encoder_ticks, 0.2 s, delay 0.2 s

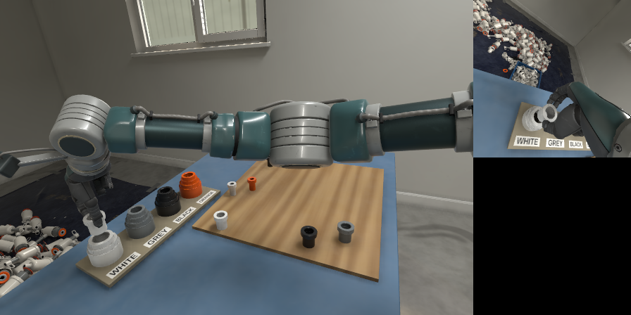R joints 75 23 -56 51 30 -80 56, 771 -236 116, 0 -1 -100, 81 -58 0, 32, tips 15 23 124, 24 70 125, 6 70 125, -10 43 56, -22 42 51. Torso joints 634. Base. Camera 376 124 406, 23 -89 -40, -97 -22 -9
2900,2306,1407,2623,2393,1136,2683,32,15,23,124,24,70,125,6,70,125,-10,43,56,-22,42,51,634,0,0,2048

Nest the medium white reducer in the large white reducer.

2894,2306,1398,2622,2394,1147,2692,17,16,35,122,23,63,123,6,65,123,-10,43,56,-21,42,51,634,0,0,2048
